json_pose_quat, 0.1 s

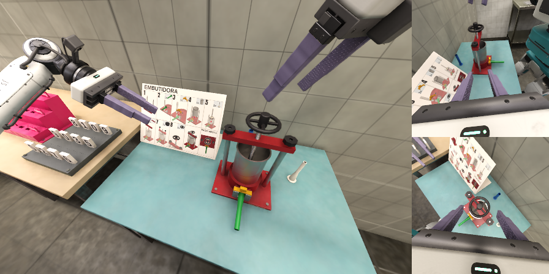R 442 -167 437, 37 21 -90, 49 -87 -1, 100. L 499 182 328, -7 -82 -57, -100 9 0, 45. Base. Camera 153 2 561, 73 2 -68, 3 -100 0
{"right": {"position": [0.442, -0.167, 0.437], "rotation": [0.058, -0.945, -0.244, -0.212], "gripper": 0.100}, "left": {"position": [0.499, 0.182, 0.328], "rotation": [0.342, 0.600, -0.653, 0.312], "gripper": 0.045}, "base": [0.000, 0.000, 0.000]}

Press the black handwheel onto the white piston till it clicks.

{"right": {"position": [0.439, -0.170, 0.449], "rotation": [0.058, -0.945, -0.244, -0.211]}}
